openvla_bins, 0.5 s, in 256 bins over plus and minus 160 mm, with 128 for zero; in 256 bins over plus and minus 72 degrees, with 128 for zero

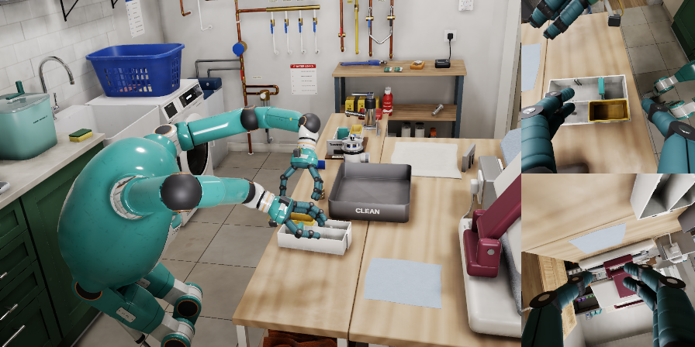R 162 151 1473, 90 43 -4, 33 -61 72, 43, tips 0 -31 145, 12 30 147, -12 29 146. L 122 65 1665, -16 97 -18, -88 -6 47, 95, tips 0 57 146, 12 -55 147, -12 -56 147. Base. Camera 899, -8 -91 -41

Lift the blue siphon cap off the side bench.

128 128 128 128 128 128 88 128 128 128 128 128 128 128 128 128 128 128 128 128 128 128 194 128 128 128 128 128 128 128 128 128 133 140 127
